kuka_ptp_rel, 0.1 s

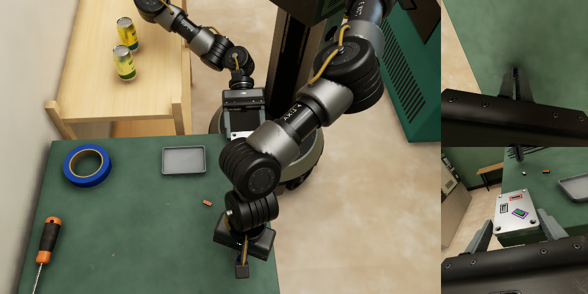R joints 65 -7 -117 97 26 -54 -111, 438 258 14, 57 76 -31, 80 -60 0, 80. L joints 98 33 -126 45 -65 21 -44, 673 490 28, 12 7 -99, 47 -88 0, 7. Torso joints 690. Camera 859 633 816, -36 -41 -84, -76 65 1

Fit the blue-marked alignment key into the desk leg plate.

R: GRIP(66.0)
L: PTP_REL {A1 1.66, A2 2.16, A3 1.00, A4 6.38, A5 -0.32, A6 -2.28, A7 -0.38}
L: GRIP(0.0)
